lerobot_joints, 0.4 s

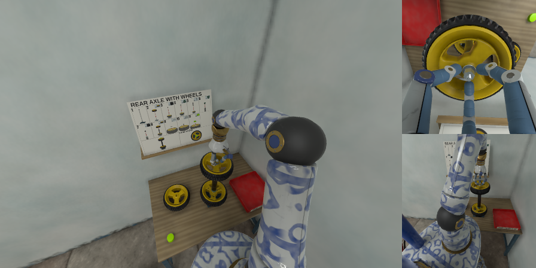R joints 14 25 30 99 -14 61 -65, 510 71 1007, -1 -1 -100, 7 100 -1, 29, tips 0 -23 147, 19 11 147, -19 12 147. Torso joints 537. Base. Camera 26 152 1573, 78 0 -63, 0 -100 0
{"j1.pos": 14.2, "j2.pos": 24.9, "j3.pos": 30.0, "j4.pos": 98.7, "j5.pos": -14.3, "j6.pos": 60.6, "j7.pos": -65.2, "grip.pos": 20, "thumb_x.pos": 0.0, "thumb_y.pos": -22.6, "thumb_z.pos": 146.9, "index_x.pos": 19.4, "index_y.pos": 10.8, "index_z.pos": 146.5, "middle_x.pos": -19.3, "middle_y.pos": 11.5, "middle_z.pos": 146.8, "t1.pos": 536.8, "forward.pos": 0.0, "left.pos": 0.0, "turn_left.pos": 0.0}

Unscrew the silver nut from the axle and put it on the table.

{"j1.pos": 5.4, "j2.pos": 23.4, "j3.pos": 18.5, "j4.pos": 98.6, "j5.pos": -8.6, "j6.pos": 60.0, "j7.pos": -15.7, "grip.pos": 20, "thumb_x.pos": 0.0, "thumb_y.pos": -22.3, "thumb_z.pos": 147.0, "index_x.pos": 19.5, "index_y.pos": 10.9, "index_z.pos": 146.5, "middle_x.pos": -19.2, "middle_y.pos": 11.0, "middle_z.pos": 147.3, "t1.pos": 536.8, "forward.pos": 0.3, "left.pos": -0.1, "turn_left.pos": 0.0}
